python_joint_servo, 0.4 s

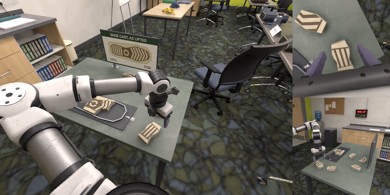R joints -48 104 90 128 81 77 -25, 613 -125 79, 5 -8 -100, -81 -59 0, 78. Torso joints 623. Base. Head -9 44. Camera 251 -13 578, 71 -11 -69, -16 -99 0
arm.servo_j([-0.838, 1.808, 1.572, 2.233, 1.420, 1.338, -0.444])
arm.gripper.move(0.078)
torso.move(0.623)
base.move(0.000, 0.000, 0.000)
head.move(-0.158, 0.768)

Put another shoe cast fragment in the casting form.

arm.servo_j([-0.899, 1.800, 1.610, 2.265, 1.413, 1.389, -0.190])
